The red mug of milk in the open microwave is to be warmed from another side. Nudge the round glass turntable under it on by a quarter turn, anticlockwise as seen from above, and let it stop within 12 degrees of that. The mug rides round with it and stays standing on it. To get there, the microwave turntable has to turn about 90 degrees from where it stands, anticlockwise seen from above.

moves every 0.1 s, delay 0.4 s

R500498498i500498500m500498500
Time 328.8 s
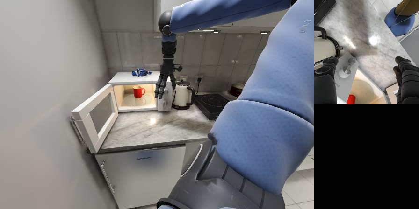C530 R516565405500600500440500420152t500408677i515589678m485589678e607466343

hold
Ri500481506m500481506
Ri500481505m500481505
Ri500481505m500481505
Ri500481503m500481503
Ri500481502m500481502
Ri500481502m500481502
Ri500481500m500481500
Ri500481499m500481499
Ri500481499m500481499
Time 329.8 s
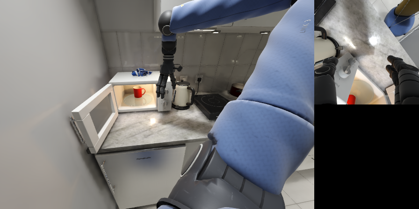C530 R517565405500600500440500420136t500408677i515567684m485567684e607466343

Ri500481498m500481498
Ri500481497m500481497
Ri500482496m500482496
Ri500482495m500482495
Ri500482494m500482494
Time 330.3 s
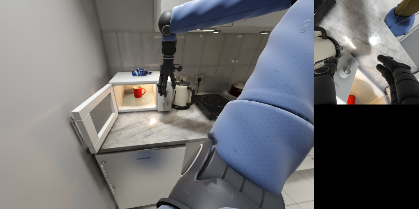C530 R517565405500600500440500420105t500408677i515535685m485535685e607466343

R500498497i500483493m500483493
R500497497i500483492m500483492
Ri500484491m500484491
Ri500484491m500484491
Ri500487491m500487491
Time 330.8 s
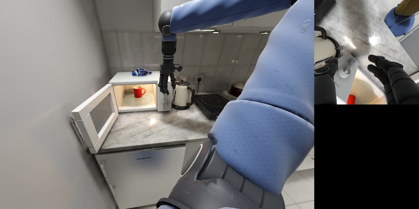C530 R517565405500600500440500420080t500408676i515510679m485510679e607466343

R500499498i500491492m500491492
R495497492502499499500i500495494m500495494
R488494484505497499500i500496494m500496494
R477493476508494498500i500497494m500497494
R467495471510492497500i500497495m500497495
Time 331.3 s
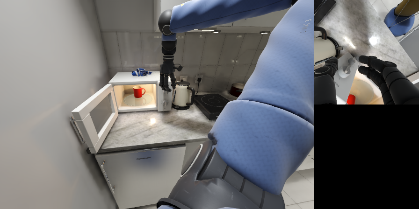C530 R516565404500600500440500420055t500408676i515485665m485485665e607466342

R457504474512490496500i500497495m500497495
R452513481512487497500i500497495m500497495
R452521491511486498500i500498495m500498495e466496525
R455526499509486499500i500498495m500498495e468509538
R458530505508485499500i500499495m500499495e466511539
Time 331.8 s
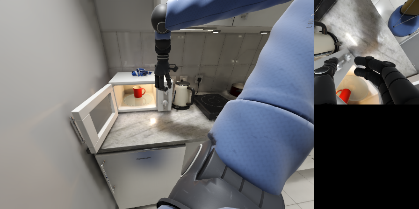C530 R507563396503599511446511416048t500408677i515479657m485479657e603461340

R459533510507485499500i500499495m500499495
R460533513506484499500i500499495m500499495
R462534515506484499500i500499494m500499494
R466533516505484500500i500499494m500499494e476527540
R469531516504485500500i500499494m500499494e484535543
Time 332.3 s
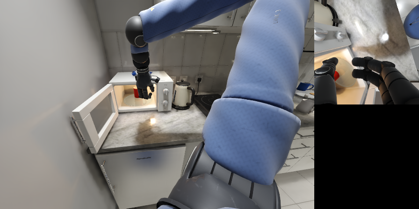C530 R484575393504595531469530410045t500408677i515476649m485476649e582457353

R478524514502488500500i500499494m500499494e492534537
R485516509502492501500i500499494m500499494e498530529
R492507504502495501500i500499494m500499494e503523520
Ri500500494m500500494
Ri500500494m500500494
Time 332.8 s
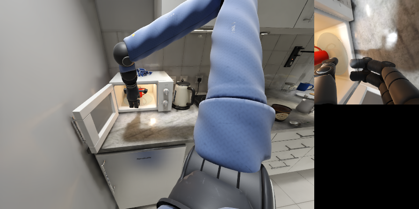C530 R464593401497592539497539408044t500408677i515474640m485474640e563464369

Ri500500494m500500494
R499499499i500500494m500500494
R495502503500498500500i500501494m500501494
R489506507500496499500i500501495m500501495
R483512515500493498500i500501495m500501495
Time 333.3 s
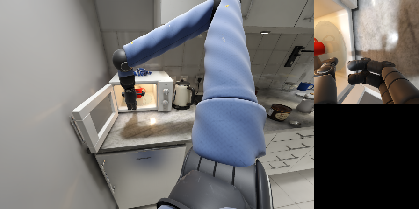C530 R459597404494591540504541409043t500408677i515473631m485473631e561472376

R478517523500490497500i500501496m500501496
R480520530500488497500
R485521534501487497500
R493521530501488498500
R498521522501490499500
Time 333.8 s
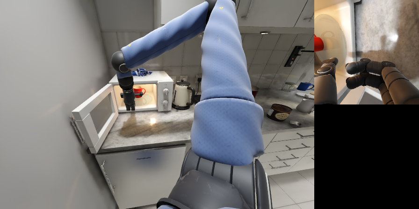C530 R455600408493592540510540409044t500408677i515474622m485474622e557473379

R501518511501493499500
R501514504
R500511499
R500510498
R501507499
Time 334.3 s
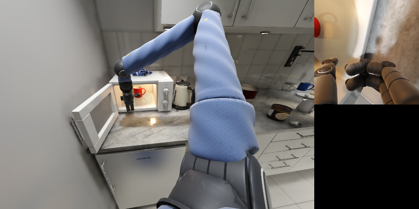C530 R448612423490592538531539413044t500408677i515475619m485475619e551480385

R501505499
hold
hold
R505502495497502500500
R510502490497504500500
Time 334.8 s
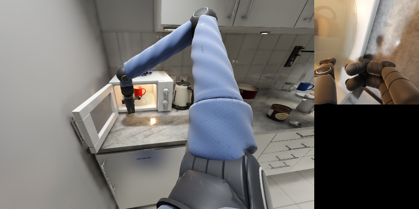C530 R448618425489591539534541415049t500403674i515475619m485475619e549483388

R516502487497505500500
R520502486496506500500
R524502487496508501500
R527502489496509501500
R528502493496509501500e527513502
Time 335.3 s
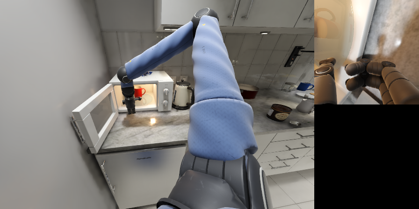C530 R449618423488591540531542415049t500403674i515475619m485475619e551483388

R528501497496508501500e528515502
R528502502497508500500e528515502
R527501506497509501500e527515500
R525501510496509501500e526515500
R523501514496508501500e523516501
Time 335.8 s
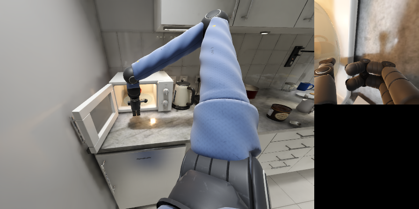C530 R463618418490591540518541411050t500402674i515475619m485475619e566487387

R520501515497508500500e519515502
R516502515497507500500e514514502
R511502512497505500500e509510502
R507500509497504501500
R504495504
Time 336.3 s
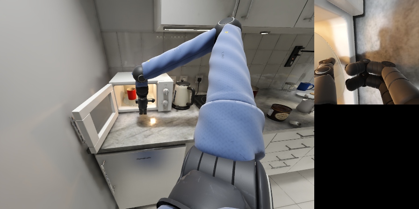C530 R475618424493592540504540408050t500402674i515475619m485475619e579493386

R503488499498502500500
R502478494
R501470491
R501470487
R501474484
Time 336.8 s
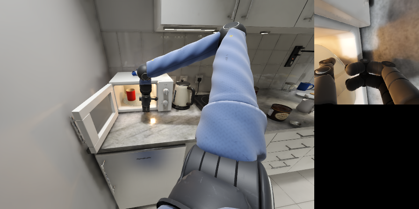C530 R479617429494592539498538408048t500405675i515475619m485475619e582494385

R502481485
R501487489
R501493493
hold
hold
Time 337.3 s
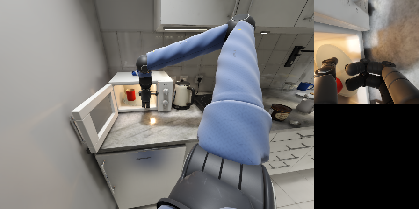C530 R480604424494592538497538408044t500408676i515475619m485475619e586488380

hold
R501495492499499499500t500517502i500545550m500545550
R502490484499498499500t500516500i500595559m500595559
R503485475499496499500t500506499i500600549m500600549e507490489
R505483468498495498500t500488498i500577517m500577517e504476480
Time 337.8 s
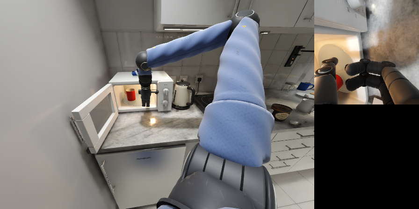C530 R480602422495593538497537407044t500408676i515475619m485475619e586487379

R506483463498494497500t500486499i500539499m500539499e504476478
R507484459497494497500t500491499e508485482
R507487461497495498500i500510498m500510498
R507489465497495498500t500498500
R505493473497496498500t500499500
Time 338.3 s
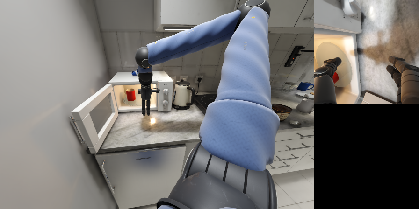C530 R482595409495593535505535407148t500410677i515581680m485581680e587478371

R503495481t500501500
R501498489498499499500t500501500
hold
hold
hold
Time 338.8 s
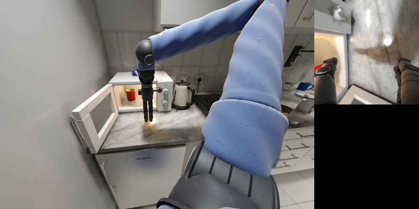C530 R486591394495595532513532406152t500407676i515591678m485591678e591474366

hold
hold
hold
hold
hold
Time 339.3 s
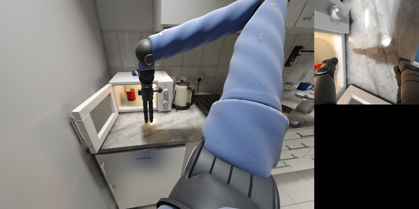C530 R486591393496595530514530406152t500408676i515591678m485591678e591474365

hold
hold
hold
hold
hold
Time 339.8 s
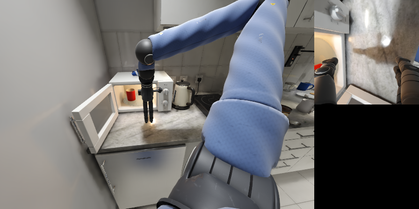C530 R486591393496595530514530406152t500408676i515591678m485591678e591474365

done
